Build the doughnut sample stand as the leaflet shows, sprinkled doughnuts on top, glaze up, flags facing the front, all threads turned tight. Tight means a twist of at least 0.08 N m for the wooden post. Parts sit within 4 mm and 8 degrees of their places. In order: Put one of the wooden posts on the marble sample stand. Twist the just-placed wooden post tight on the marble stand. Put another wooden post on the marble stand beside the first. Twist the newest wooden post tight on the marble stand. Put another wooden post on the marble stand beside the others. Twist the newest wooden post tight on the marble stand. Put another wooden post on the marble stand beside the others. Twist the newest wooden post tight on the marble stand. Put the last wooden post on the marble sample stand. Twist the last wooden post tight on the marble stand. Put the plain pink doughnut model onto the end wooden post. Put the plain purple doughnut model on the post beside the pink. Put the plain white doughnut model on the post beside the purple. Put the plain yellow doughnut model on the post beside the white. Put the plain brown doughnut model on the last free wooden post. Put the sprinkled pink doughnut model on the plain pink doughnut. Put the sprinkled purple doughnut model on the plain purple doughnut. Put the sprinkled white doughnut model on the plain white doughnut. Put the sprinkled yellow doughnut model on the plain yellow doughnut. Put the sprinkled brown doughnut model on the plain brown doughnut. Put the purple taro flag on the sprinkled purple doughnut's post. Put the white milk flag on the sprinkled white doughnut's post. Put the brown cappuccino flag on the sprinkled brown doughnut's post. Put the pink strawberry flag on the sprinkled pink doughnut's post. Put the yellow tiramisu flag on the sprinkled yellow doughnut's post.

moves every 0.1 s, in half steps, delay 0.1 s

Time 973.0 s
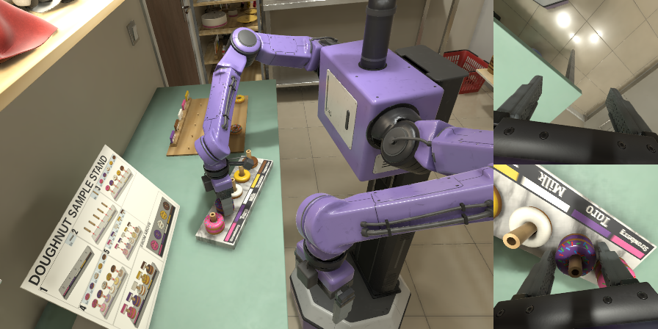C541 R464685417500600500537500407066e485596490 L520657328500600500552500414094e601583330

hold
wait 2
R500476502
R500452502500500500504
R498418511e509458523
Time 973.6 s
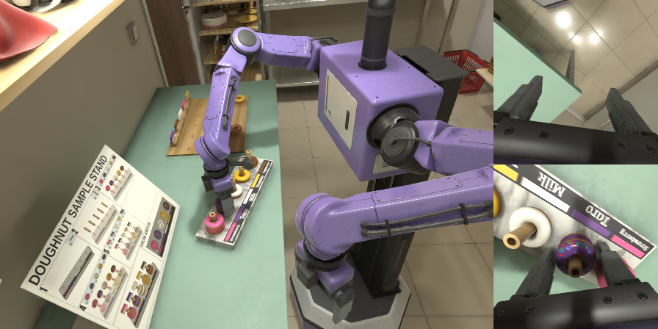C541 R464684417500600500537500407066e486596490 L520657328500600500552500414094e602583330

R495402524e511450539
R487420560e505454567
R478456595e498468591
R472494623e494484610
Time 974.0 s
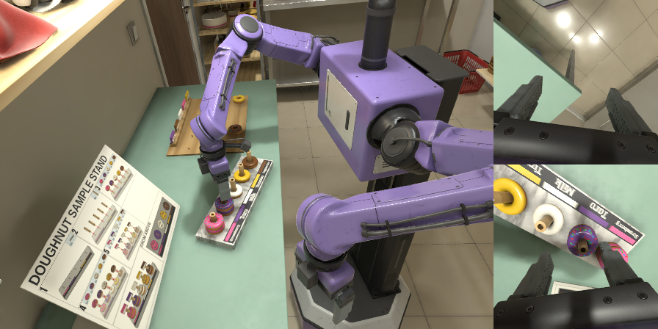C541 R463671421500600500537500407070e487589496 L520657328500600500552500414094e601583330

R469514636e495494616
R468522640e500502617
R470522640e506506616
R470524640e511512614
